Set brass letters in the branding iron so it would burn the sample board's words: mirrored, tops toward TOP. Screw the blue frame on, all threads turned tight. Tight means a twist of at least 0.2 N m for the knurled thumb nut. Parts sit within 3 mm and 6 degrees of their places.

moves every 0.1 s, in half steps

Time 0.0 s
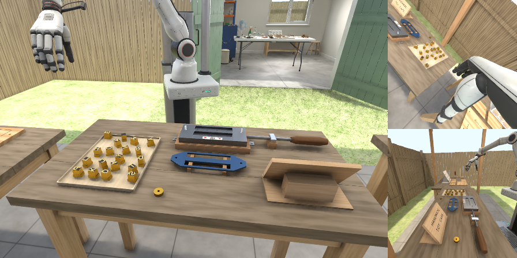C528 R368546479500600500520500402136t521485675i530648677m506649678r482650673l460647646e449467555

R503498500
Ri499500500m500498500
Ri497500500m500473498r500485502l500497502
Ri494500500m501437479r501441491l502469509
Ri493500499m502422446r502416458l509424494
Rm503443438r503427424l511413455
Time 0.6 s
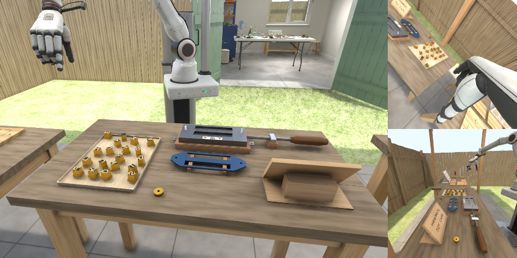C528 R368546479500600500519500402104t521484675i523646677m507574642r484575649l466591651e449467555

Rm502475455r501465432l506443432
Rr501493463l502483450
Rm500498491l501500480
Ri499501500m500500493r501501497l501501493
R509500498500502500500t500506501i499496500m500500495l501501495
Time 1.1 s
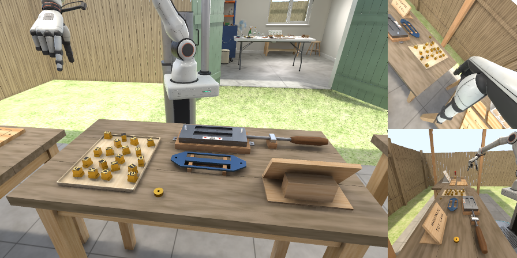C528 R368546479500600500519500402097t521484675i522644678m508562606r486557594l470554587e449467555

R519500495500504500500t500511501i500490500
R538502484498508501500t500513501i500488500
R561504473498514501500t500513500i500489500
R581506463498520501500t500513500i500488500
R593506459497522500500t500513500i500488500
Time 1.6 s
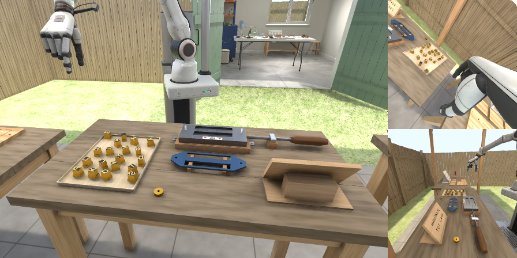C528 R383547472500600499507499400067t522505676i521625678m509562606r486557593l470555585e460462557

R599508456497524500500t500513500i500489500
R599508456497524500500t500512500i500488500
R597508457496522501500t500511500i500488500
R599508456496524501500t500510500i500488500
R599508456497524500500t500510500i500488500
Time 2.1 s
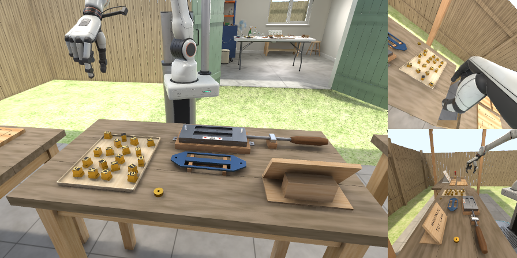C528 R409550459500600497484497401041t522522677i522606678m509562605r486557593l470555585e478457565

R596506456497524500500t500509500i500489500
R590506458497522500500t500510500i500494500
R583506462496520501500t500510500i500495500
R577506464497518500500t500504500i500493499m500500499l500500499
R574506467497518500500t501515496i502480495m500500496r500500497l501500497
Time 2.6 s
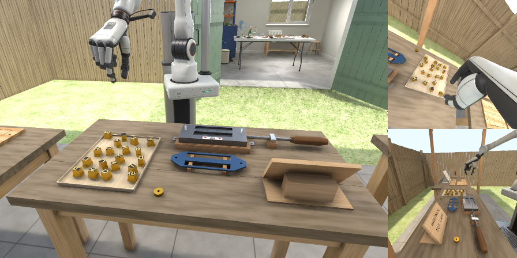C528 R432552448498600496465496406023t522534677i522595678m509561605r486557593l470555585e485457571

R571506467497518500500t500502500i499500500m500501500r500500501l500500499
R565506472497516500500t501511498i501492498m500500499r500500499l501500499
R553504476499514498500t499495502i498511502m500500503r500500502l500500501
R537502482499510498500i499506501
R522500489500506500500
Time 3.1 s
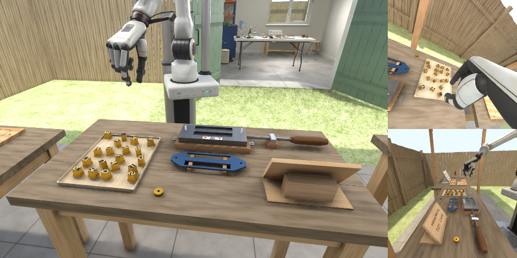C528 R447553441497600495453494412019t521538676i522595678m509562605r486557593l469555584e485457571

R510500497
R504500499t500499500
R500500500499500498500
hold
hold
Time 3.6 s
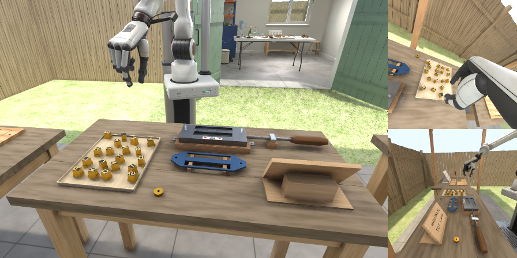C528 R447553441497600495453494412021t521537676i522596678m509562606r486557594l469555584e485457570

B503495500
B509484500
B516470500
B521459500
B525452500
